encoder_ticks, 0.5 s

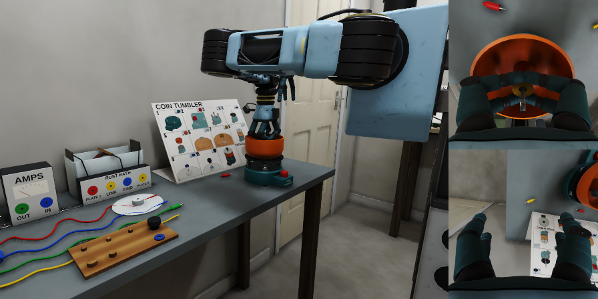R joints 109 63 -92 102 -78 103 131, 458 -297 273, 0 0 -100, 0 100 0, 112, tips 19 -66 131, 19 66 131, -19 66 131, -19 -66 131. L joints 94 7 -98 92 -86 82 -10, 404 -60 129, 0 0 -100, -9 -100 0, 0, tips 19 6 106, 19 -6 106, -19 -7 107, -19 7 107. Torso joints 685. Base. Camera -31 717 321, 60 -77 -23, -79 -62 -1
3287,2760,1006,3208,1158,3219,3533,112,19,-66,131,19,66,131,-19,66,131,-19,-66,131,3120,2122,933,3092,1066,2983,1930,0,19,6,106,19,-6,106,-19,-7,107,-19,7,107,685,0,0,2048

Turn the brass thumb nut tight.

3284,2760,1004,3208,1156,3216,3534,112,19,-66,131,19,66,131,-19,66,131,-19,-66,131,3116,2123,929,3091,1064,2979,1543,1,19,3,104,19,0,102,-19,0,101,-19,-2,101,687,0,0,2048
